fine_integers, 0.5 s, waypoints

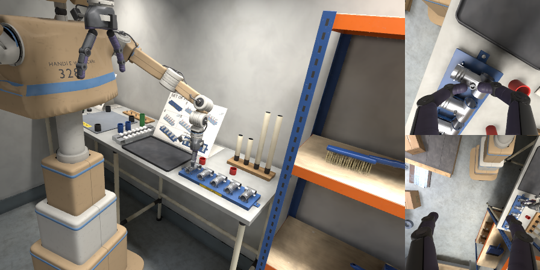R 364 -188 541, 0 0 -100, 0 100 0, 126, tips 0 -74 146, 0 74 147. L 449 296 50, 0 -1 -100, -29 96 -1, 16, tips 0 16 129, 0 -16 131. Base. Camera 846 -717 670, -31 87 -39, 92 38 10
36395,-18798,54095,5,-31402,7,12610,0,-7439,14612,0,7364,14674,44928,29640,5018,4529,-31030,105,1592,0,1646,12947,0,-1605,13054,0,0,0

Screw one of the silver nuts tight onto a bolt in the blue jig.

36411,-18821,54086,3,-31394,-6,12610,0,-7436,14613,0,7360,14675,44944,29551,4940,20109,-24043,12,1622,0,1590,12958,0,-1606,13034,8,-2,-1
